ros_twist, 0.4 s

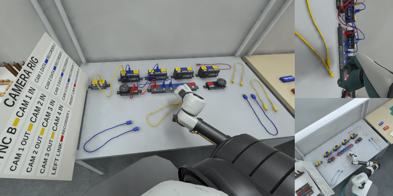R 367 -450 835, 9 -66 -75, 99 14 0, 12, tips 15 27 125, 16 66 125, 6 43 75, -10 40 67, -21 39 60. Base. Head -29 50. Camera 86 -42 1403, 52 -31 -80, -48 -88 3

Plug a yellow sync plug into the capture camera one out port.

twist: {linear: {x: 0.003, y: -0.008, z: -0.056}, angular: {x: -0.45, y: -0.06, z: 0.02}}
gripper: {position: 0.013}
thumb: {thumb_x: 0.000, thumb_y: 0.000, thumb_z: 0.000}
index: {index_x: 0.000, index_y: 0.000, index_z: 0.000}
middle: {middle_x: 0.000, middle_y: 0.000, middle_z: 0.000}
ring: {ring_x: 0.000, ring_y: 0.000, ring_z: 0.000}
little: {little_x: 0.000, little_y: 0.000, little_z: 0.000}
cmd_vel: {linear: {x: 0.000, y: 0.000}, angular: {z: 0.000}}
head: {pan: 0.00, tilt: 0.00}
